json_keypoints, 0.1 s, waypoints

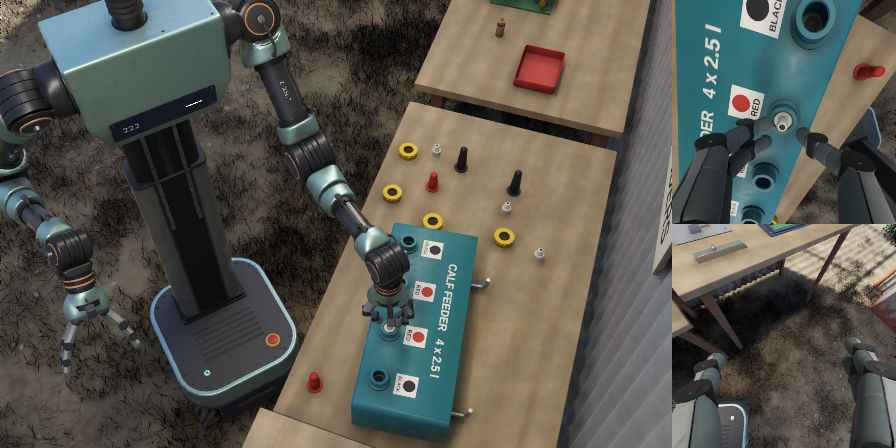R 400 -319 293, 63 -15 -77, 2 -98 21, 126, tips 0 -75 146, 12 74 147, -12 74 147. L 583 275 195, 1 4 -100, -49 -87 -4, 25, tips 0 22 146, 12 -21 146, -12 -21 147. Base. Camera 1249 -186 1685, -52 26 -81, 48 87 -3
{"right": {"points": [324.8, -301.0, 385.2, 398.4, -248.0, 277.9, 401.3, -390.8, 308.8], "thumb": [0.0, -74.9, 145.6], "index": [11.5, 73.7, 146.7], "middle": [-11.5, 73.7, 146.7]}, "left": {"points": [581.0, 269.9, 314.8, 571.7, 254.9, 193.9, 593.8, 294.6, 195.8], "thumb": [0.0, 21.7, 145.6], "index": [11.5, -20.9, 146.4], "middle": [-11.5, -20.8, 146.8]}, "base": [0.0, 0.0, 0.000]}

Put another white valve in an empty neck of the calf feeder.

{"right": {"points": [325.3, -303.9, 387.1, 398.9, -250.8, 279.9, 402.1, -393.5, 310.9], "thumb": [0.0, -72.9, 145.6], "index": [11.5, 71.6, 146.7], "middle": [-11.5, 71.6, 146.7]}, "left": {"points": [579.9, 268.1, 314.7, 570.9, 253.3, 193.9, 592.4, 292.8, 195.8], "thumb": [0.0, 21.6, 145.6], "index": [11.5, -20.7, 146.4], "middle": [-11.5, -20.9, 146.7]}, "base": [-0.1, 0.5, 0.000]}
